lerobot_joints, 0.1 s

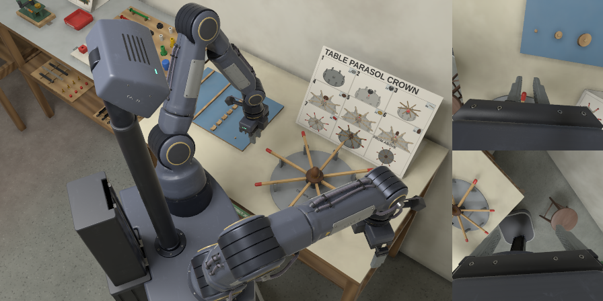R joints 1 8 6 100 -21 75 19, 403 -262 331, 0 0 -100, -15 -99 0, 110. L joints 8 28 -13 124 -31 25 133, 350 304 88, 1 -1 -100, 81 58 0, 21. Torso joints 589. Base. Camera 3 -648 1364, 15 59 -80, 94 -34 -8
{"right_j1.pos": 1.3, "right_j2.pos": 7.6, "right_j3.pos": 5.8, "right_j4.pos": 99.8, "right_j5.pos": -21.3, "right_j6.pos": 75.2, "right_j7.pos": 19.2, "right_grip.pos": 100, "left_j1.pos": 8.4, "left_j2.pos": 27.6, "left_j3.pos": -13.0, "left_j4.pos": 124.0, "left_j5.pos": -30.6, "left_j6.pos": 25.0, "left_j7.pos": 133.3, "left_grip.pos": 19, "t1.pos": 589.2, "forward.pos": 0.0, "left.pos": 0.0, "turn_left.pos": 0.0}

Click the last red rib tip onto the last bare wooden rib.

{"right_j1.pos": 1.3, "right_j2.pos": 7.7, "right_j3.pos": 5.8, "right_j4.pos": 99.8, "right_j5.pos": -21.3, "right_j6.pos": 75.2, "right_j7.pos": 19.3, "right_grip.pos": 100, "left_j1.pos": 17.2, "left_j2.pos": 23.5, "left_j3.pos": -15.2, "left_j4.pos": 125.1, "left_j5.pos": -27.7, "left_j6.pos": 24.2, "left_j7.pos": 128.4, "left_grip.pos": 17, "t1.pos": 589.2, "forward.pos": 0.0, "left.pos": 0.0, "turn_left.pos": 0.0}
